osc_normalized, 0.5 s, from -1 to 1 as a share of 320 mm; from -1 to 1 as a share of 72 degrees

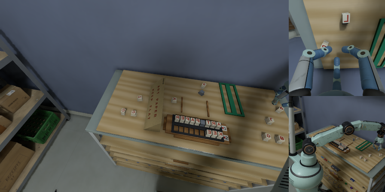R 569 -361 949, 1 0 -100, 55 83 0, 31, tips 0 -24 146, 20 12 146, -20 12 146. Base. Camera 48 224 1490, 61 12 -78, 20 -98 0

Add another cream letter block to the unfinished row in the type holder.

[0.000, 0.000, 0.000, 0.000, 0.000, 0.000, 0.57, 0.000, 0.000, 0.000, 0.000, 0.000, 0.000, 0.000, 0.000, 0.000, 0.006, -0.131, -0.002]
